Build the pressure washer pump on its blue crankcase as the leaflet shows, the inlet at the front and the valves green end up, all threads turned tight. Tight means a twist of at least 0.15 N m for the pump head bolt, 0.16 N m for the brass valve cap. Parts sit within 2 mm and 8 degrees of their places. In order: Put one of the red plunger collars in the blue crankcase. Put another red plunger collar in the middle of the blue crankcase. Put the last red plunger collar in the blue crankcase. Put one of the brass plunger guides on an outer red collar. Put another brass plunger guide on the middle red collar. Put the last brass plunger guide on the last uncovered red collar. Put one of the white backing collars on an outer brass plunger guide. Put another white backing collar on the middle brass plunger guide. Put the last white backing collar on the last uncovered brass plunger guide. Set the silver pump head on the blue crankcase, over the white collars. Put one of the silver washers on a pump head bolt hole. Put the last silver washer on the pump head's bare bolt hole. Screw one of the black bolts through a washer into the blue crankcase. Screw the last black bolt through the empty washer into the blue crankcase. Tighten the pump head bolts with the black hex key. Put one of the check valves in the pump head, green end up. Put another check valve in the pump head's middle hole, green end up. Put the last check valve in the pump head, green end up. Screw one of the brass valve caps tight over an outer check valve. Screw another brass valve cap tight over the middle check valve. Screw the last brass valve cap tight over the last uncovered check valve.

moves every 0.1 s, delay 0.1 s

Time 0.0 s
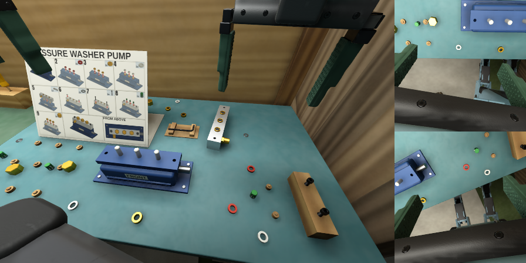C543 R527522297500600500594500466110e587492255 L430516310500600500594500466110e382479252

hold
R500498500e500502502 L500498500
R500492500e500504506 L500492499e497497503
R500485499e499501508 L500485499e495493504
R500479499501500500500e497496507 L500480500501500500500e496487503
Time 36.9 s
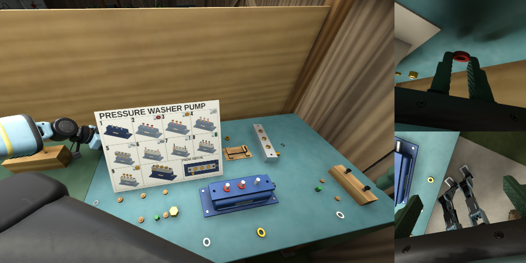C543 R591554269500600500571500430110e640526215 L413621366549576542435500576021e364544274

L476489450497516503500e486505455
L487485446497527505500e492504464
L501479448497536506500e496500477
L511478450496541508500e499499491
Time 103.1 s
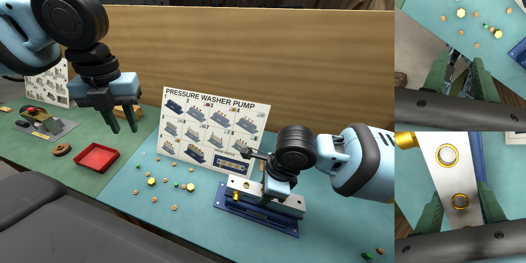C543 R553608299500600500534500594044e618542258 L459555315500600500600500510032e385514297

hold
hold
hold
hold
R500492500 L498506504
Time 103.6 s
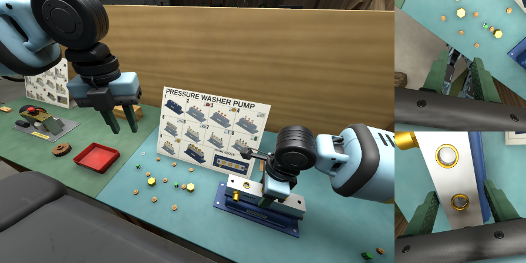C543 R553608299500600500534500594062e618542258 L459555315500600500600500510032e385513297

R500482499500501500500 L495513510
R501472499500504500500 L490525519500501500500
R502466498500508500500e502480497 L487536527
R508461494500519500500e507476491 L485543532500502500500
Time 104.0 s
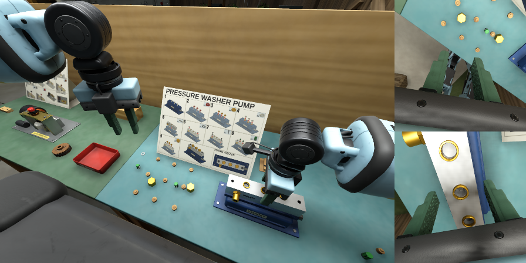C543 R553601299500600500536500593062e618539258 L457561320500600500600500509032e384517298

R515459488500531500500e512477484 L483546535
R524463482500539500500e518480475 L483547535501502500500
R530467477500543500500e522483468 L483547535501502500500
R532471475499543500500e523485464 L483547535501502500500
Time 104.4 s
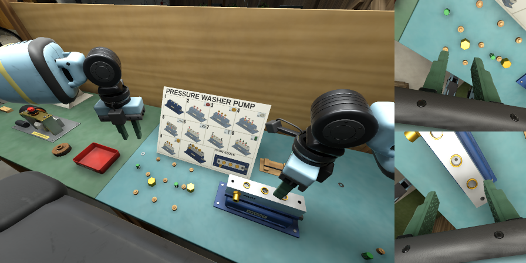C543 R558586295500600501566499575062e624529250 L451578333500600499600500507032e382526298

R532473475499543500500e520486463 L483548535501502500500
R531472475500543500500 L484547534501502500500
R531472475500543500500 L486549532501502500500
R532473476499544500500 L489551523501502500500e512513512
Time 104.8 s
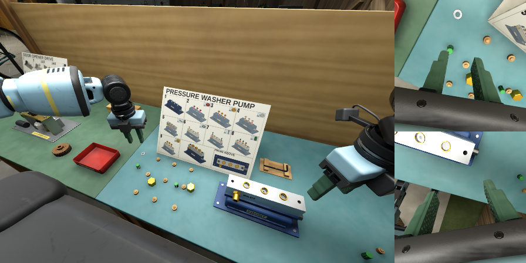C543 R574571283500600501599500511062e633523234 L442602350500600499600500504032e384532302

R532473476499543500500 L493548514501502500500
R529475478500539500500 L497536508
R524479481500532500500 L500522503501501499500
R516486487500523500500 L501510501
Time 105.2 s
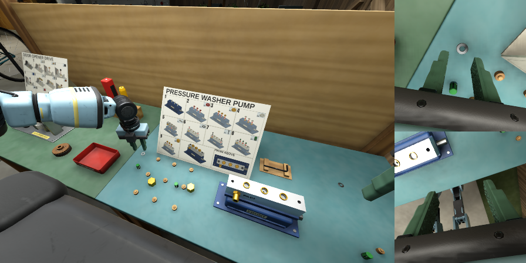C543 R586561273500600500589500455062e638521217 L439621357499600499600501501032e389538307

R509492493499514500500
R505496497499506500500
R502499499500502500500
R500500500
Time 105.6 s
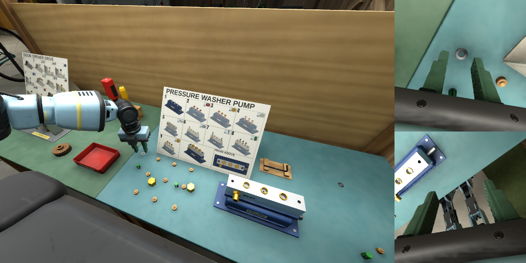C543 R592555268500600500571500429062e639521211 L439625358500600500600500500032e389539307

hold
hold
hold
L500506500
L501512500500500501500
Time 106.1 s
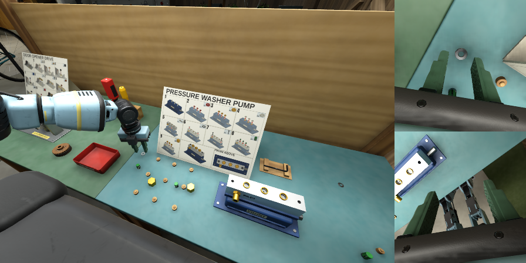C543 R592555268500600500570500429062e639521211 L439625358500600500600500500032e389539307

L501513500
L500510501
L500506500
L500503500
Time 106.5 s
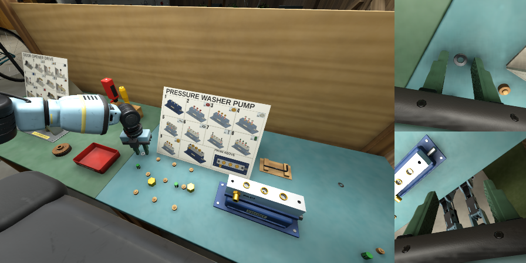C543 R592555268500600500570500429062e639521211 L439630358500600500600500500032e391541308

hold
hold
L500502500499500500476
hold
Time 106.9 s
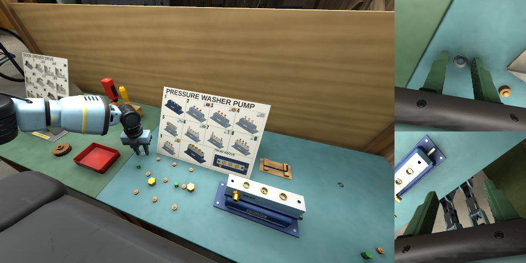C543 R592555268500600500571500429062e639521211 L439630358500600500600500500032e391541309

L500502499500500500500
hold
hold
hold
L500493499
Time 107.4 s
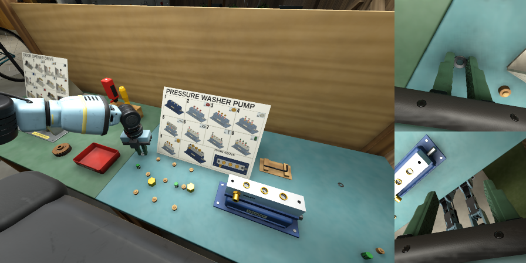C543 R592555268500600500571500429062e639521211 L439630358500600500600500500018e391541308

L502483498
L512467495500501500500e498484498
L523457488500502500500
L535459480499502500500
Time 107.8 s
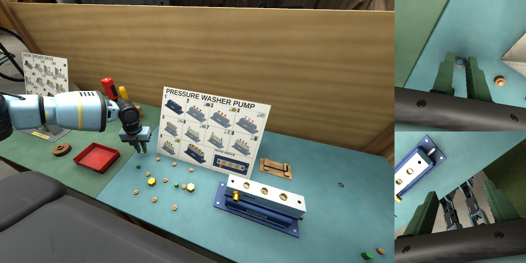C543 R592555268500600500571500429062e640521211 L441623357500600500600500500018e390538307

L545467474499502500500
L551473472499503500500e521485513
Re499496498 L552476472499503500500e527483515
L552477471499503500500e530484515
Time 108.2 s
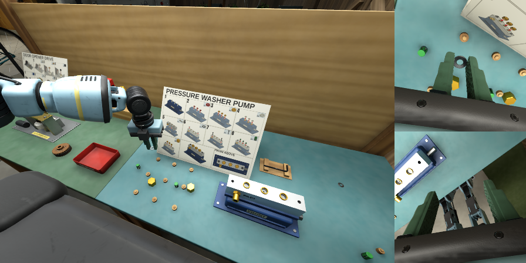C543 R592555268500600500571500429062e639521211 L460607346500600500600500496018e395531310

L553477471500503500500e535484515
L553479470500503500500e538484514
L553479471500503499500e541484512
L554482470499503499500
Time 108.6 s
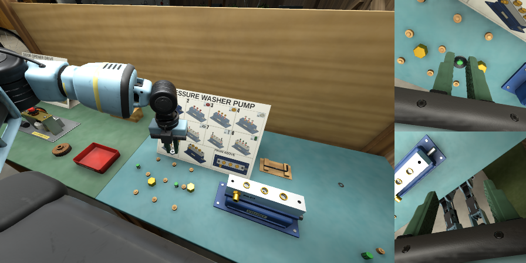C543 R592555268500600500571500429062e639520210 L483597333499600500600501492018e411524317

L555487469499503500500
L556494469500503500500
L555502470500503500500e557497504
L553508471500503499500e556499500
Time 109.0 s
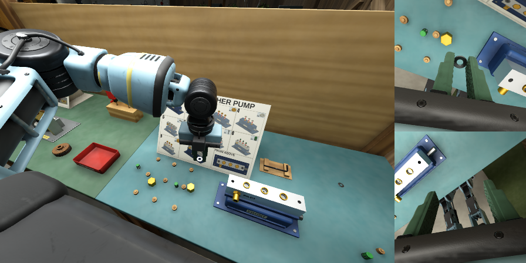C543 R592555268500600500571500429062e639520210 L508591320499600500599501487018e433519321

L548510474
L535508481500502499500
L521506488
L510503495
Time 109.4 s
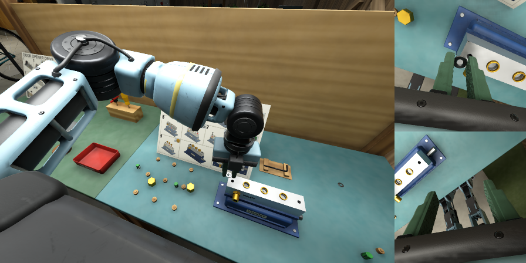C543 R592555268500600500571500429062e639520211 L528595309499600499599501483018e455521321

hold
hold
hold
L499505502
